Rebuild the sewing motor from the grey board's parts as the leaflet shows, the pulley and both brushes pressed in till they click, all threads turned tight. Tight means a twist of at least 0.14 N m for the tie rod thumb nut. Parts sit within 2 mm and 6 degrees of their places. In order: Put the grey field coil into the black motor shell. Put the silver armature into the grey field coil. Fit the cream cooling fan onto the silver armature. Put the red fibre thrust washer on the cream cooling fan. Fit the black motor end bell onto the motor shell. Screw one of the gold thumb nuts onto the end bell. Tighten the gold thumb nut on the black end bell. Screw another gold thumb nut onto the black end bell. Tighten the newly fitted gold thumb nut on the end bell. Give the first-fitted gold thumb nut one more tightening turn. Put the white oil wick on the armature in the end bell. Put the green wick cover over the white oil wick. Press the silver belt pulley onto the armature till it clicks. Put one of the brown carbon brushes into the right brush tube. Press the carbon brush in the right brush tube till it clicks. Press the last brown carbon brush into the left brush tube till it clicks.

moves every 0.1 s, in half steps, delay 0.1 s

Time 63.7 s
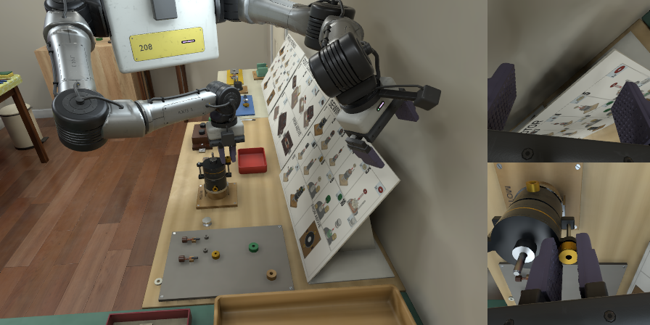C532 R480620451500600500599500513017e413565406 L561572382560579513436557449094e546536457

R502502501500598500500
R502502501500570500500
R500498500501538498500
R500494500
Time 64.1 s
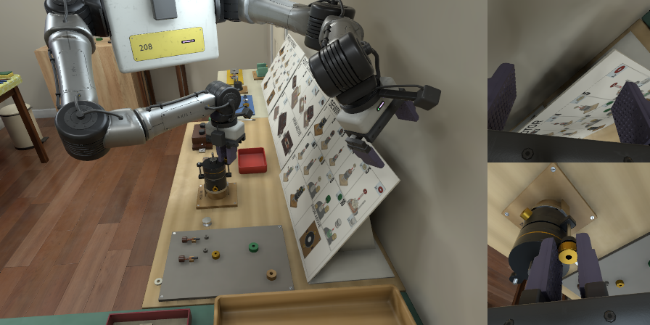C532 R480620451500600500588500453017e410573409 L561572382560579513436557449094e546536457

hold
hold
hold
R500498500500494500510
R500500500500486500506
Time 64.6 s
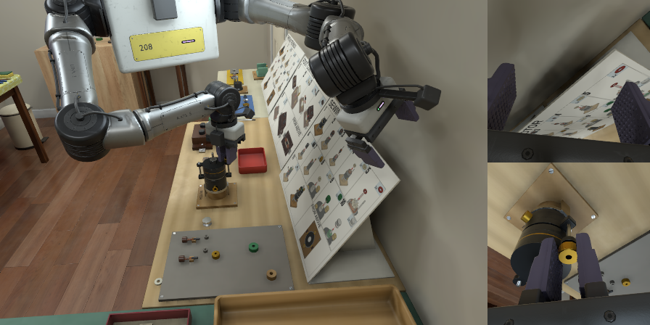C532 R480620451500600500587500451017e409574410 L561571382560579513436557449094e546536457

R500500500500468500500
R500500500500448500500e507476488
R500502500500418500500
R500500500500394500500
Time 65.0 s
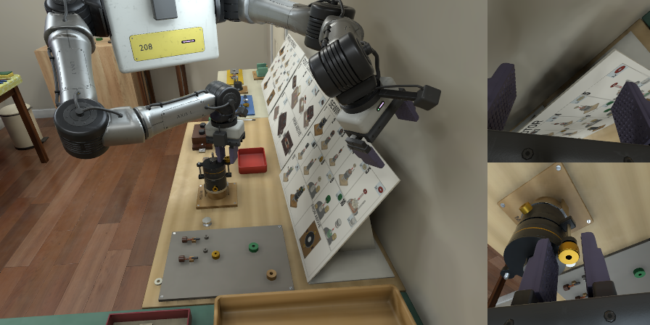C532 R480620451500600500597500478023e410572408 L561572382560579513436557449094e546536457

R500500500500380500500e517452482
R500500500500378500500
R501500498500378500500
R500500500500378500500
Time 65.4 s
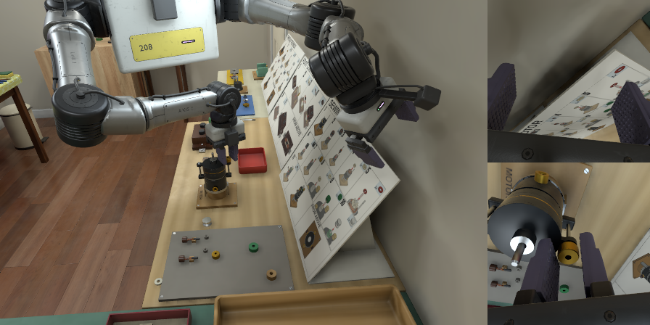C532 R480620451500600500581500559023e414562405 L561572382560579513436557449094e546536457

R500500500500378500500e517456491
R500500500500378500500
R501498498500378500500
R500500500500380500500e517458494
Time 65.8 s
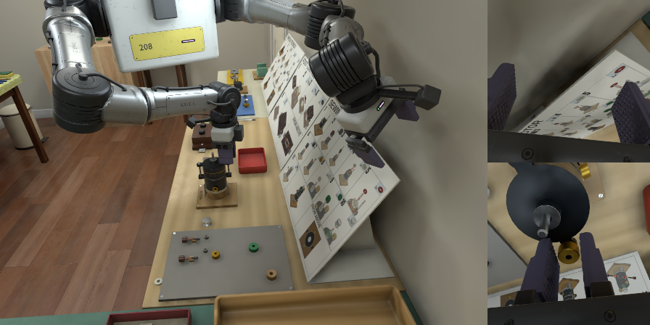C532 R480620450500600500507500600023e417554403 L561571382560579513436557449094e546536457

R500500500500378500500
R500500500500378500500
R500498500500378500500
R500500500500378500500
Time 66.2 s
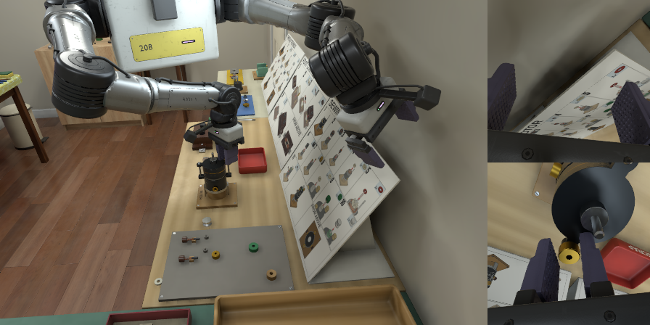C532 R480620450500600500427500569023e420546402 L561571382560579513436557450094e546536457

R500500500500378500500e519466504
R500500500500378500500
R500498500500378500500
R500500500500378500500
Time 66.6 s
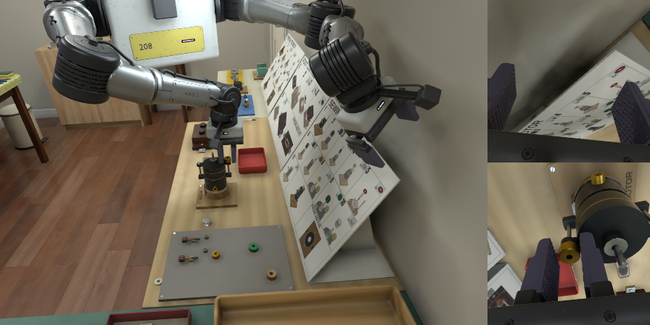C532 R480620450500600500401500488023e424539403 L561571382560579513436557449094e546536457

R499500502501380498500e518468506
R500500500501378498500
R500498500498378499500
R500500500498382499500
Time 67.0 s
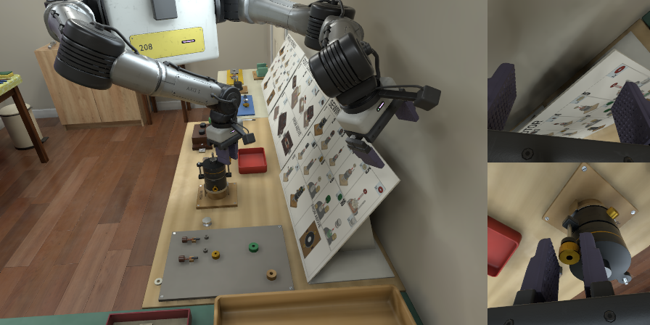C532 R480620450500600501445501416023e427533404 L561572382560579513436557450094e546536457

R502500501500402500500
R500500500500432500476
hold
R500500500500500500500
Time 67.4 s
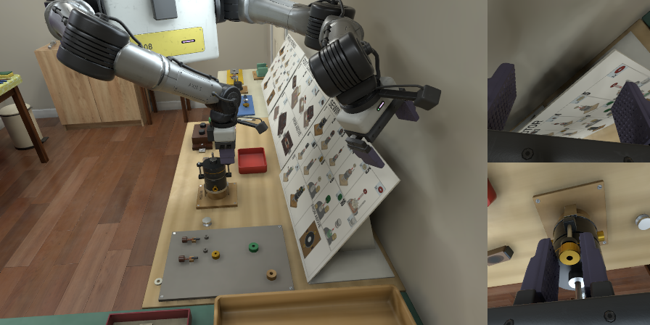C532 R480620451500600500504500400023e429529405 L561571382560579513436557449094e546536457

R500500500500530500500
R500500500500552500500e497506498
R500500500502582501500
R500500500502608501500
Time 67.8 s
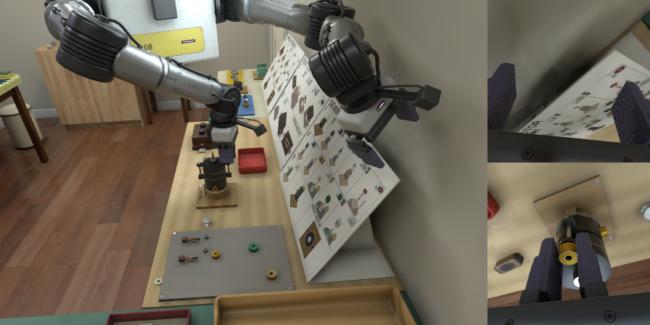C532 R480620450500600500479500402017e429530405 L561572382560579513436557449094e546536457

R500500500500620500500
R499500502500622500500e487524495
R499500502500622500500
R501500503500622500500
